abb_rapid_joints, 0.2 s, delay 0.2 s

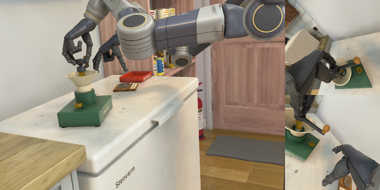R joints 26 60 -48 94 30 -98 33, 573 -151 985, 0 0 -100, 100 0 0, 96, tips 15 -12 123, 24 105 124, 6 106 125, -10 40 66, -21 39 60. L joints 3 88 -63 65 39 -101 65, 624 24 1056, 0 0 -100, -95 -32 0, 24, tips 16 -26 124, 23 -65 125, 6 -67 125, -10 -40 63, -21 -39 57. Torso joints 543. Base. Camera 240 1001 1208, 18 -95 -27, -98 -16 -8
T_ROB_R: MoveAbsJ [26.4,60.0,-48.3,94.1,29.9,-98.2,33.5], vmax, fine, tool0;
T_ROB_R: g_MoveTo 96.0;
T_ROB_R: Set_thumb [15.0,-12.3,123.0];
T_ROB_R: Set_index [24.0,105.4,124.4];
T_ROB_R: Set_middle [6.1,106.3,125.3];
T_ROB_R: Set_ring [-10.2,39.7,66.2];
T_ROB_R: Set_little [-21.1,39.3,60.0];
T_ROB_L: MoveAbsJ [3.3,87.6,-62.7,64.6,38.6,-100.6,65.1], vmax, fine, tool0;
T_ROB_L: g_MoveTo 24.4;
T_ROB_L: Set_thumb [15.9,-26.4,124.1];
T_ROB_L: Set_index [23.5,-65.1,125.2];
T_ROB_L: Set_middle [6.3,-66.5,125.4];
T_ROB_L: Set_ring [-9.6,-40.4,63.2];
T_ROB_L: Set_little [-21.1,-39.0,57.3];
Set_torso [542.7];
Set_base [0.0,0.0,0.0];

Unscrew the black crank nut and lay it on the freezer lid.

T_ROB_R: MoveAbsJ [26.5,60.0,-48.3,94.2,29.9,-98.2,33.5], vmax, fine, tool0;
T_ROB_R: Set_thumb [14.9,-12.0,123.1];
T_ROB_R: Set_index [23.6,105.5,124.3];
T_ROB_R: Set_middle [5.4,106.3,125.3];
T_ROB_R: Set_ring [-10.3,39.8,65.8];
T_ROB_R: Set_little [-20.8,39.4,60.1];
T_ROB_L: MoveAbsJ [3.0,87.6,-62.8,64.7,38.1,-101.2,66.3], vmax, fine, tool0;
T_ROB_L: g_MoveTo 9.2;
T_ROB_L: Set_thumb [16.0,-42.6,120.2];
T_ROB_L: Set_index [23.1,-56.9,123.1];
T_ROB_L: Set_middle [5.8,-57.4,122.2];
T_ROB_L: Set_ring [-9.5,-40.4,59.3];
T_ROB_L: Set_little [-20.7,-39.8,53.4];
Set_base [-0.1,0.0,0.0];
